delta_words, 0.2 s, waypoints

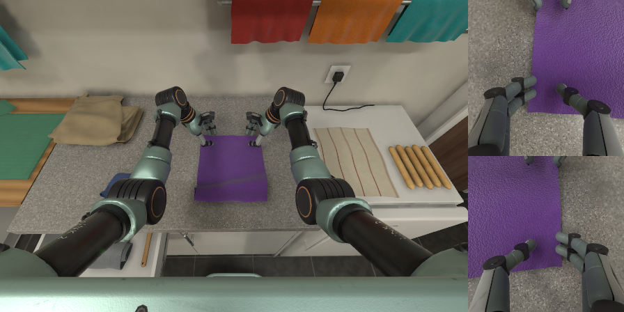R 65 641 513, -43 90 12, -1 -13 99, 30, tips 0 -25 146, 12 23 147, -12 23 147. L -89 641 515, 42 90 12, 0 14 -99, 31, tips 0 25 145, 12 -23 147, -12 -23 147. Base. Head 0 56. Camera 829, 0 83 55, 100 0 0

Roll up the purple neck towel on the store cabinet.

R right 1 down 11 near 1 open 1t500500500i500499500m500500500 L down 11 away 1 close 1t500501500i500500500m500500500 B500500500
